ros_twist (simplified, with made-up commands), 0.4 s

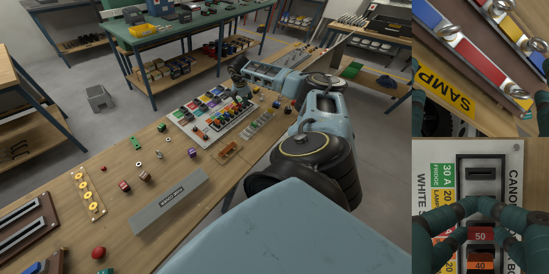R 435 -642 945, 0 -37 -93, -100 1 0, 0, tips 19 -7 127, 19 3 126, -19 19 131, -19 -19 131. L 336 397 1083, 0 0 -100, 68 -73 0, 112, tips 19 66 131, 19 -66 131, -19 -66 131, -19 66 131. Base. Head -45 51. Camera 107 -54 1447, 45 -44 -78, -70 -71 0

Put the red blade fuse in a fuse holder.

right_twist: {linear: {x: 0.000, y: 0.002, z: -0.021}, angular: {x: 0.00, y: 0.00, z: 0.00}}
right_gripper: {position: 0.000}
right_thumb: {thumb_x: 0.000, thumb_y: -0.026, thumb_z: 0.016}
right_index: {index_x: 0.000, index_y: 0.031, index_z: 0.028}
right_middle: {middle_x: 0.000, middle_y: 0.022, middle_z: 0.026}
right_ring: {ring_x: 0.000, ring_y: -0.022, ring_z: 0.025}
left_twist: {linear: {x: -0.001, y: 0.002, z: 0.000}, angular: {x: 0.00, y: 0.00, z: 0.00}}
left_gripper: {position: 0.112}
left_thumb: {thumb_x: 0.000, thumb_y: 0.000, thumb_z: 0.000}
left_index: {index_x: 0.000, index_y: 0.000, index_z: 0.000}
left_middle: {middle_x: 0.000, middle_y: 0.000, middle_z: 0.000}
left_ring: {ring_x: 0.000, ring_y: 0.000, ring_z: 0.000}
cmd_vel: {linear: {x: 0.000, y: 0.000}, angular: {z: 0.000}}
head: {pan: 0.00, tilt: 0.00}
